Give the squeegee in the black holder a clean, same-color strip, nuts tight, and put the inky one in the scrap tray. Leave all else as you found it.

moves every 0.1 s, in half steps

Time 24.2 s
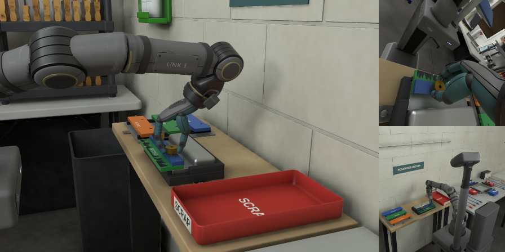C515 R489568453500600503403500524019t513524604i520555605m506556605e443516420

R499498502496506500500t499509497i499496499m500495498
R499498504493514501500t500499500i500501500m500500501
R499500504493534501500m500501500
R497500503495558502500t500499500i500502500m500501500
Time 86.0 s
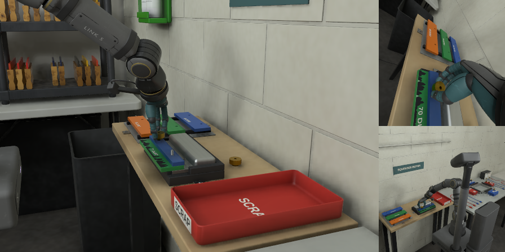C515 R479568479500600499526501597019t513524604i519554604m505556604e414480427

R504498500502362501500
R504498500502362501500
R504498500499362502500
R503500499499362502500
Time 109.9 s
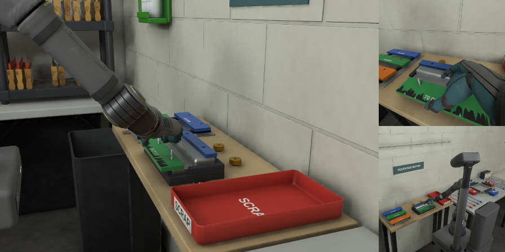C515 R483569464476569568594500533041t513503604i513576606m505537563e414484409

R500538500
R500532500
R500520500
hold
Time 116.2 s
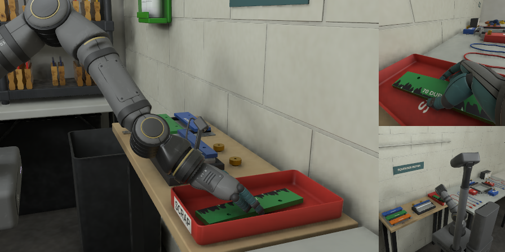C515 R525580409565568534546500411031t512508604i513565605m505538553e432500452

R500498500t500505500i500496500e500502506
R500496500t500499500i500501500e501504509
R500492500t500499500i500501500e498502510
R500480500t500498500i500501500e493494508
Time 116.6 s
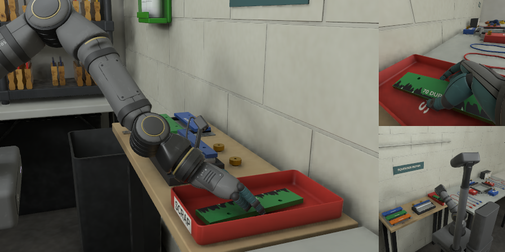C515 R525579409565568534546500411034t512506605i512567605m505538553e432501453

R498462499500498500500t500498500i500502500e484480502
R500438500500490500500t500495500i500507500m500500501e476458480
R500420506500478500500i500508500m500499505
R493406523500464500500t501498500i500507500
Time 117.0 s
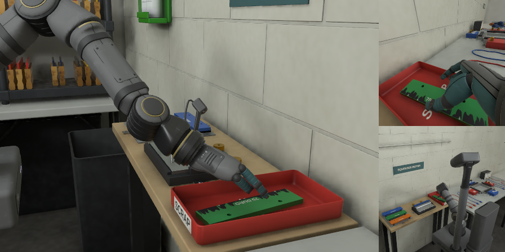C515 R525571410563568537550500413040t512503605i512573605m505538554e429495451

R484406550500452500500m500500505
R472424590500444500500m500500505e435430446
R463450623500442500500e439446469
R457474649500442500500m500499503
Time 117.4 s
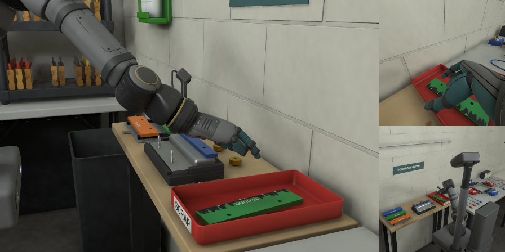C515 R521558422551568553572500430042t513502605i512576605m505537560e419484442

R454490658498442499500
R452498662500442500500m500500501
R452500662500444500500
R452500662499444502500
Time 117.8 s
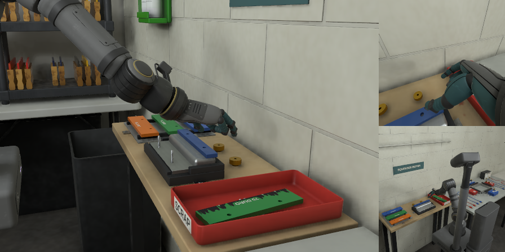C515 R513557448532568565590499457042t513502605i512576605m505537562e413480443

R454500663499444502500
R454500663499444502500
R454498663500444500500
R453498664500444500500
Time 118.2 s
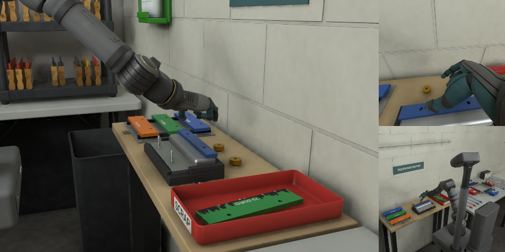C515 R504557479507569572600500490042t513502605i512576605m505537562e411480446

R451500664500444500500
R453500664500444500500
R454500663500446500500
R453498660500456500500
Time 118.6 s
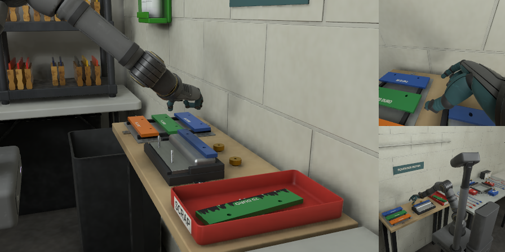C515 R496557502487570571598500518042t513502605i512576605m505537562e413482451

R453498656500466500500
R452498651e495522550
R454504645e490522552
R460520626
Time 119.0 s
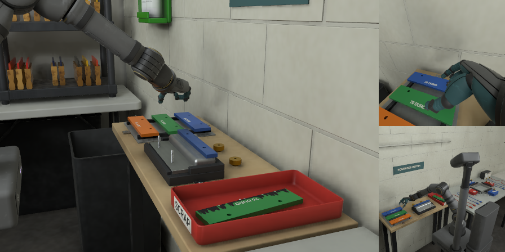C515 R488557527477570568595500532042t513502605i512576605m505537562e413486459

R467538603
R479550567
R490548537
R495534513
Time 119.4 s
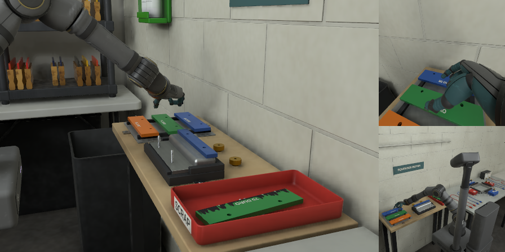C515 R483564541477570568595500532042t513502605i512576605m505537562e414491465

R499518502500500500500
hold
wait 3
R501498498
R501496498
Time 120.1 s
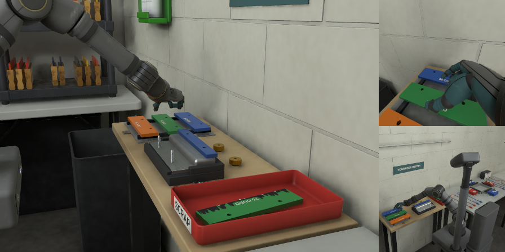C515 R483566542477570568595500532042t513502605i512576605m505537562e414492466

R501496496
hold
hold
hold
hold
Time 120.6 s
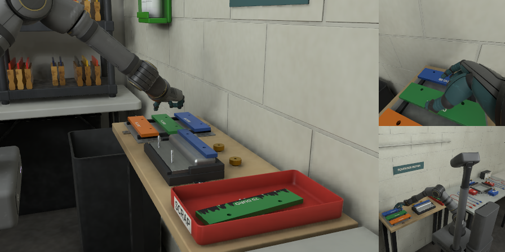C515 R483566541477570568595500532042t513502605i512576605m505537562e414492466

R499518497
R499536497
R499550497
R499550497
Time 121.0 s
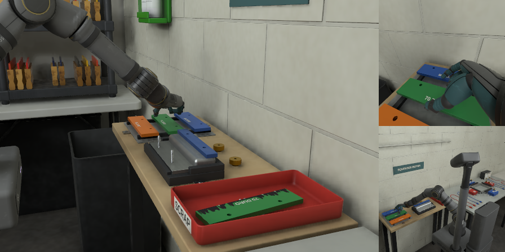C515 R483572541477570568595500532042t513502605i512576605m505537562e415494467

R499544497
R499536497
R501522498
hold
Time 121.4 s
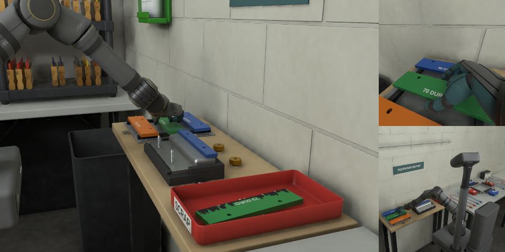C515 R483577541477570568595500533042t513502605i512576605m505537562e417497469

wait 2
Rt500502500i500498500
Rt500504500i500495500
Rt500504500
Rt500504500i500495500
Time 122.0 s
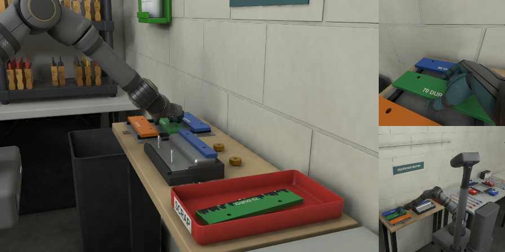C515 R483577541477570568595500532038t513504605i512573605m505537562e417497469

Rt500503500i500495500
Rt500503500i500495500
Rt500503500i500495500
Rt499500500i500499500
Rt500506500i501493500m500500499
Rt501513499i502487498m500500497
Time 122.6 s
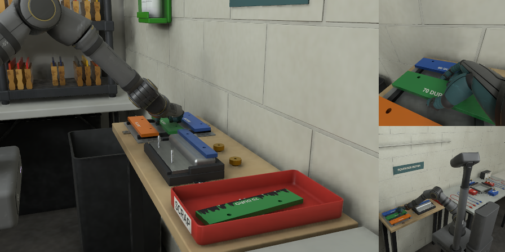C515 R483577541477570568595500532032t512507605i512567605m505537562e417497469

R501498498t501517498i502484497
R501488498m500500497
R501476498t501518498i501483497m500500497
R501454498
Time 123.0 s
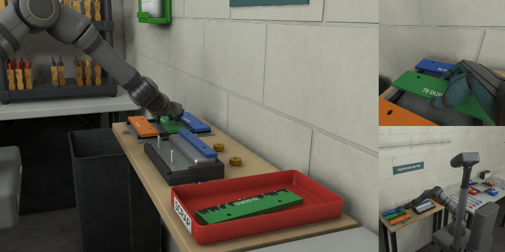C515 R483575541477570568595500532030t512509605i513566605m505537558e417496469

R500436494m500500497
R502422475
R504420452
R507440419m500500498
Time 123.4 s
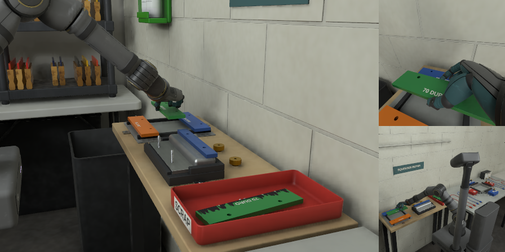C515 R483564537477570568595500532030t512509605i512566605m505537555e414490464

R508462389
R510482368
R509494359m500501498
R509498359
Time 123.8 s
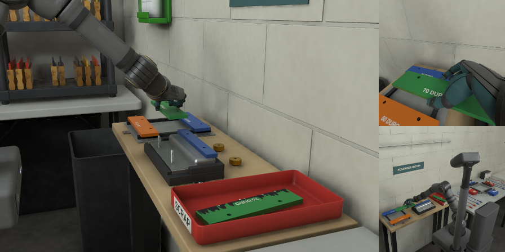C515 R485561519477570568595500532030t512509605i512566605m505537554e412484455

R510500357e500484461
R510500357
R510500357
R510498357
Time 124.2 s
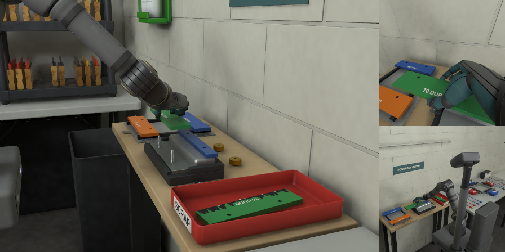C515 R487561496477570568595500532031t512509605i512566605m505538552e412481449

R509500359
R509502366
R508506378
R506516410
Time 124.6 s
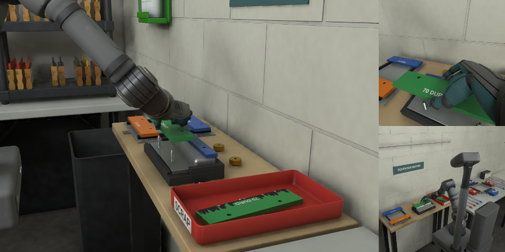C515 R488561472477570568595500532031t512509605i512566605m505538552e415481443

R504522441
R503518471
R502510486
hold
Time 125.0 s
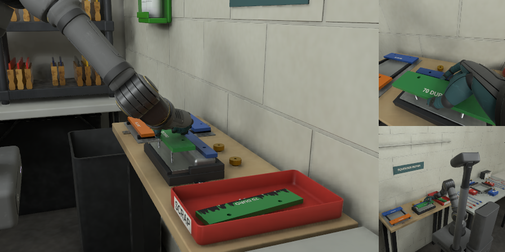C515 R489564467477570568595500533031t512509605i512566605m505538552e418483442

R501500498
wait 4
R500500500
hold
hold
R498500499
R494502498
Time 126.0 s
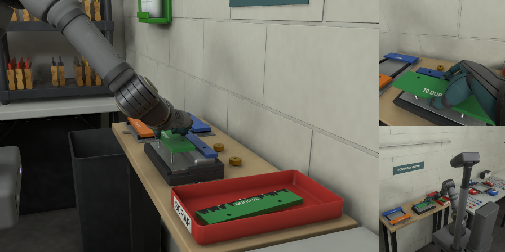C515 R488564467477570568595500532031t512509605i512566605m505538552e418483442

R491502496
R487502495
R487502495
R487502495
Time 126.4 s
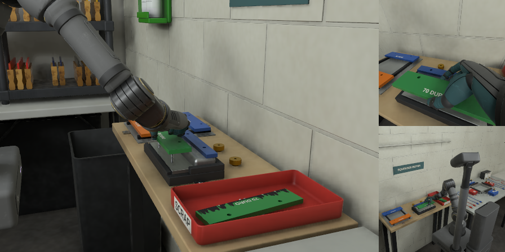C515 R486565466477570568595500532031t512509605i512566605m505538552e417483441

R488502493
R488502493t502518497
R486502492
R487502495
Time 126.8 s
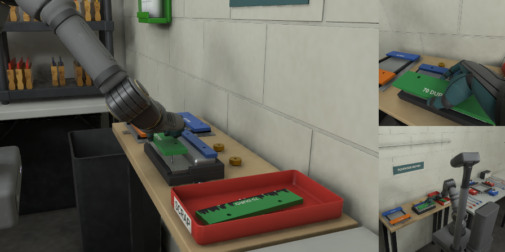C515 R484565465477570568595500532030t513509604i512566605m505538552e417482441

R487504495
R491506496
R493510497
R496512499
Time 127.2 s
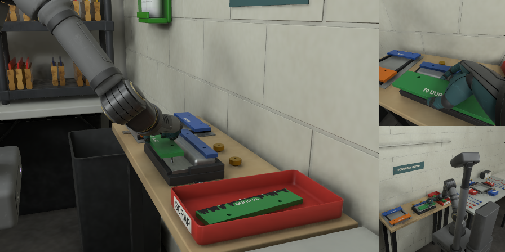C515 R483567464477570568595500532030t513509604i512566605m505538552e416482440

R498514499
R500514500
R501514498
R501514498
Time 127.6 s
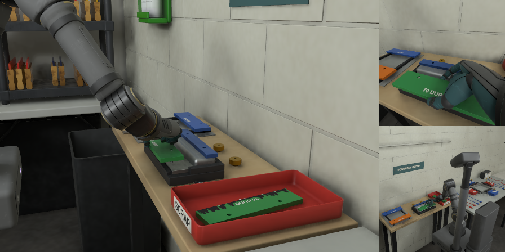C515 R482569464477570568595500532030t513509604i512566605m505538552e418483441

R500514500
R500514500
R500514500
R501514498
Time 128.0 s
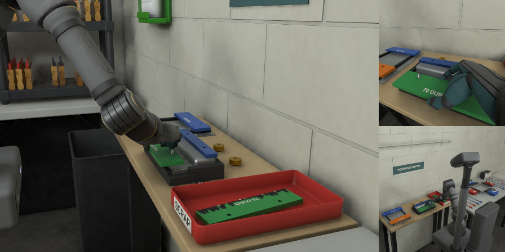C515 R482571464477570568595500532030t513509604i512566605m505538552e419484441

R501514498e511510509
R500514500
R500510500
hold
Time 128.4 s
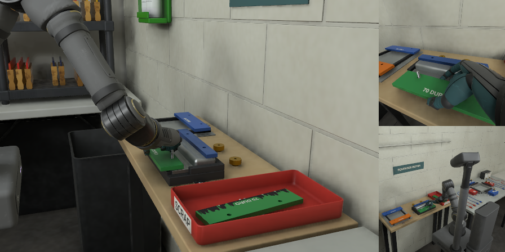C515 R482574464477570568595500532030t513509604i512566605m505538552e421485442

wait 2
Rt501513499i501487498
Rt500504500i500496500
R500498500t500499500i500501500
R502494501t500499500
R502482501t500499500i500502500
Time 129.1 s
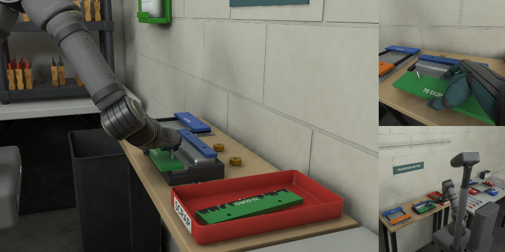C515 R482573464477570568595500532034t512507604i512568605m505538552e421485442

R503466499t500498500i500502500
R510446502499500502500t500495500i500506500m500500502
R521436506t500497500m500499505
R546442514500498504500t500499500
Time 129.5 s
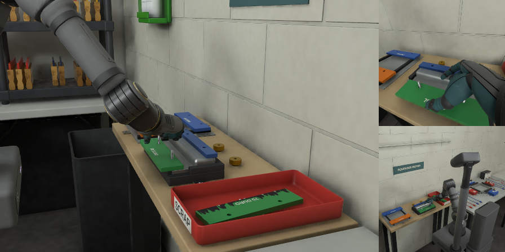C515 R484565465476570568595501532039t512503604i512573605m505537555e417482441

R569460521m500500505
R586474526499500504500m500500505
R589484530
R576488524499502502500m500499503
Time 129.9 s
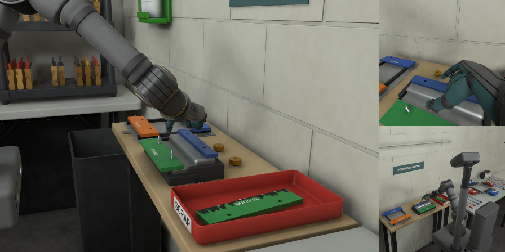C515 R497561469474570567594503533039t513504604i512574605m505537561e421486443

R557492519
R535494510i501500500m500500501
R517496505500500500500
hold
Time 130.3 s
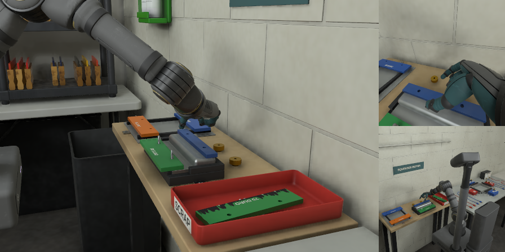C515 R503560471474570567594504533039t513504604i513574605m505537562e425489444

hold
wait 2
R498516499t500506500i500495500
R498530499t500510500
R498542499t500505500i500495500
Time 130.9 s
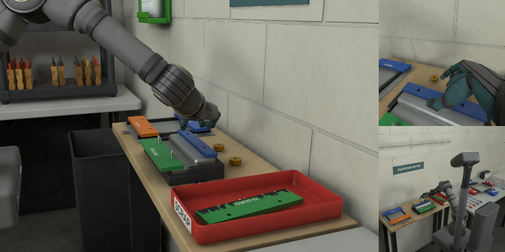C515 R503562471474570567594503533033t513508604i513570605m505537562e426490444

R500544500t500504500i500495500
R500540500t500503500i500495500e516520509
R501532498
R500520500t500501500
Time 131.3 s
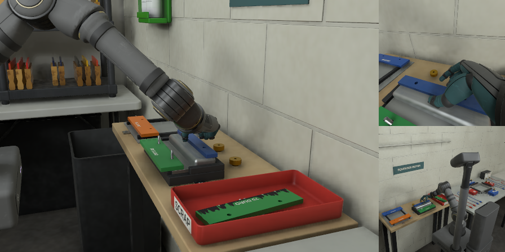C515 R503568471474570567594504533025t513513604i513565605m505537562e429493445

R501510498t500507499i500492499m500500499
Rt500502500i500498500m499500500
Rt500501500i500501500m500500501
Rt499498500m500500501
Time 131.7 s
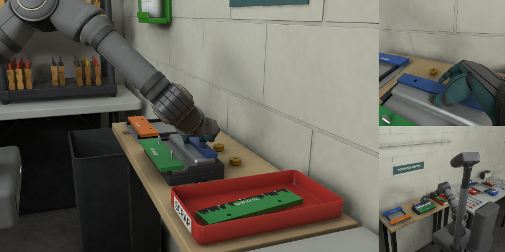C515 R503570471474570567594504533020t513516604i513561605m505537562e429494445

hold
Rt499504500i500496500
hold
hold
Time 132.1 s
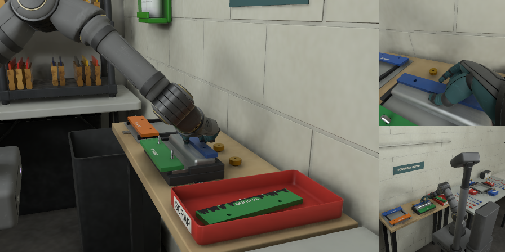C515 R503570471474570567594504533019t514517604i513561605m505537563e429494445

R500500500t499504500i500496500
Rt499504500i500496500
Ri500496500
Rt499504500i500495500
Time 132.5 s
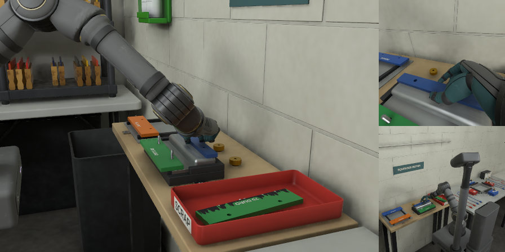C515 R503570471474570567594504533014t514520605i513557606m505537563e429494445

Rt499502499i500498499
Rt499507498i501493498m500500498
Rt499512497i501489497m500500497
R500496500t499507499i500494499
R500486500t499505499i500496499m500500497
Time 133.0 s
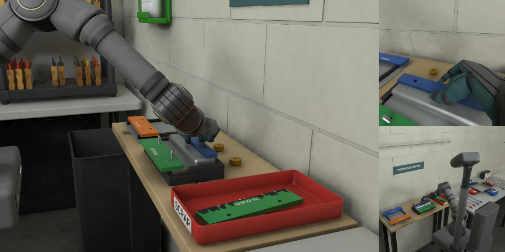C515 R503570471474570567594504533013t513521604i513556605m505537560e429493445

R494476498m500500497
R481466493
R462468487t501505499m500500497
R443482481t501506499i501494499
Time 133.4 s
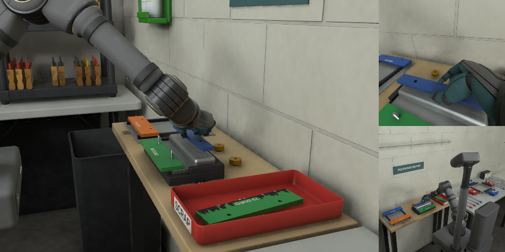C515 R499565470474570567594503533013t513521604i513556605m505537557e426490445

R435494478500502500500t501507498i501493498m500500497
R440502478t501509498i501491498
R455502484t501510498i501490497m500500498
R474502490t502511498i502489497m500501498
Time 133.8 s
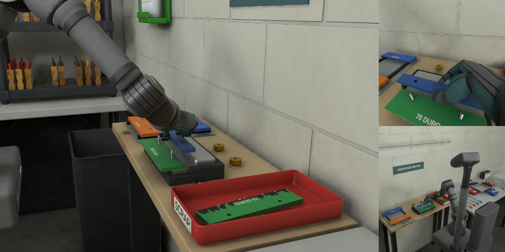C515 R490565467475570567595503532012t513522604i512556605m505537554e420485442

Rt502512497i502488496
hold
Rt501514496i502487496
hold
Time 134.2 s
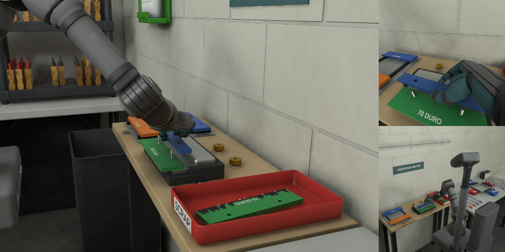C515 R489565466475570567595503532012t514522604i513555605m505538553e419484442

hold
R496500499
R493500497500498500500
R489500496
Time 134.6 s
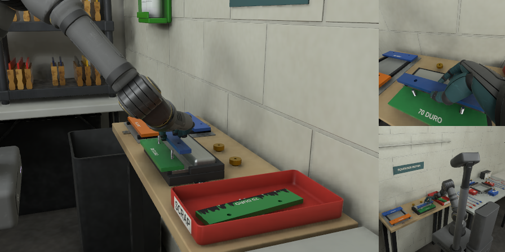C515 R489565466475570567595503532012t514522604i513555605m505538553e419484442

R487502495
R485502494500498500500
R487502495
R489504496500498500500
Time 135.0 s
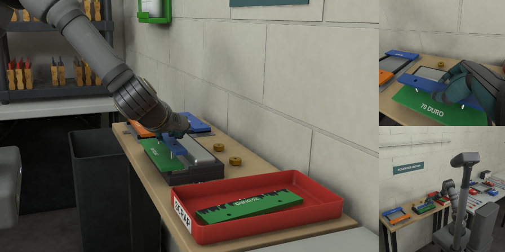C515 R487566465474570567594503533012t514522604i513555605m505538553e418483442

R491506496
R494510498
R499512497
R501514498
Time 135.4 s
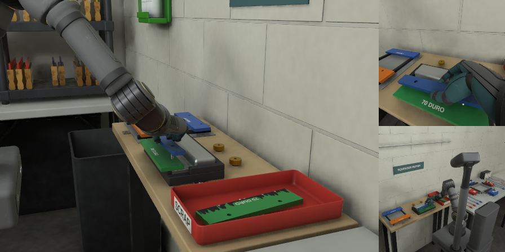C515 R485568465474570567594503534012t514522604i513555605m505538553e419483442

R501514498
R500514500
R500514500
R500514500
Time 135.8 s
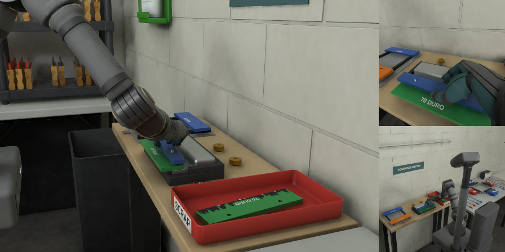C515 R485570465474570567594503534012t514522604i513555605m505538553e420485442

R500514500
hold
hold
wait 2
Rt501507499i501493499
